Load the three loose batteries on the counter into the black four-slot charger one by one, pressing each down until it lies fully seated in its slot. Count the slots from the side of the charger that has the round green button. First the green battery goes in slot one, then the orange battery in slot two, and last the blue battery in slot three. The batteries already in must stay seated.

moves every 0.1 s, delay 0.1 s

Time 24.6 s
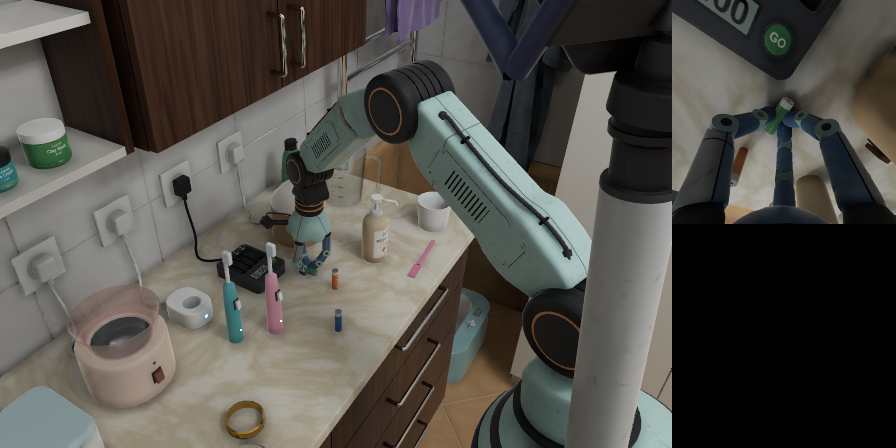C535 R486704502497600502549500587006t500481647i506504646m494504646e526585447

R488472503500501501500m511493493
R478471505500502501500
R466479507501502501500
R458491508501502501500
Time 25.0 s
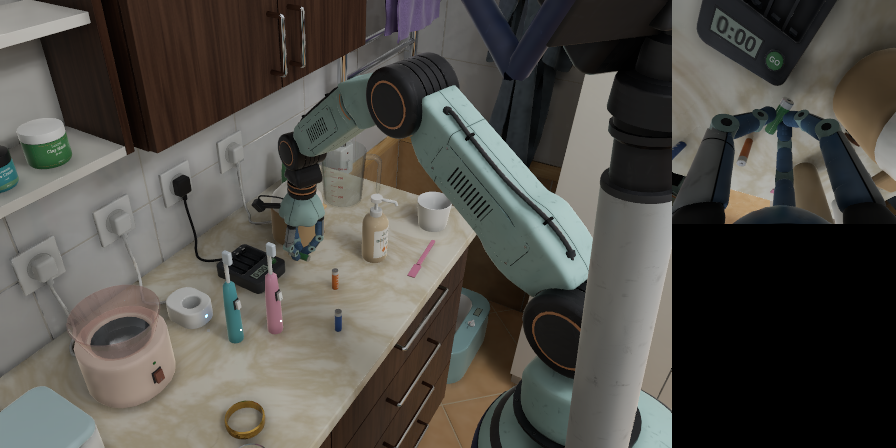C535 R481693503496600502550500587006t500481647i506504646m495504646e526582444

R455496508501503501500
R457498507500503502500
R467504507
R479510506501501501500
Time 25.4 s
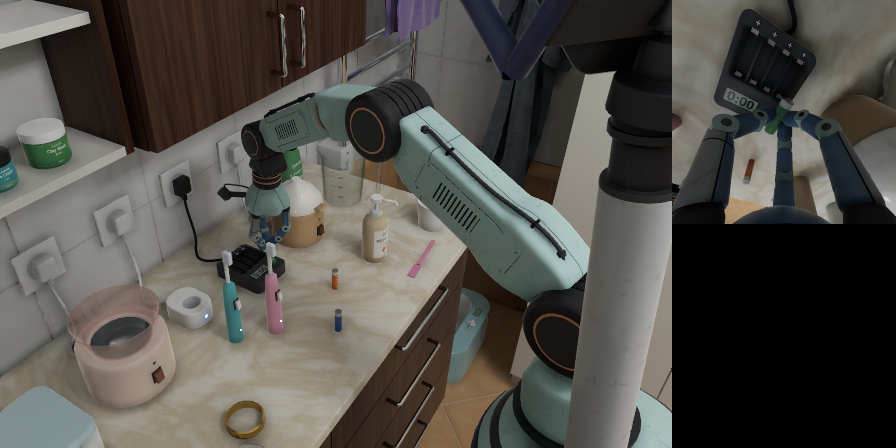C535 R462691507495600503554500584006t500481647i506504646m495504646e518593445

R490507504
R497502501
hold
hold
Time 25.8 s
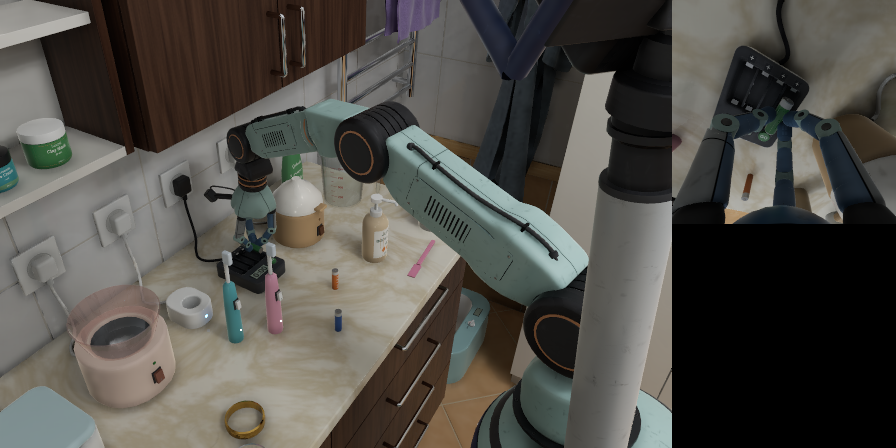C535 R456693509495600504554500584006t500481647i506504646m495504646e516601446

R501504502i490494494
R502507503t500509497i494496496m507495495
R501506502t500507499i500500499m499499499
R501504501t500505500i505503500m494502500
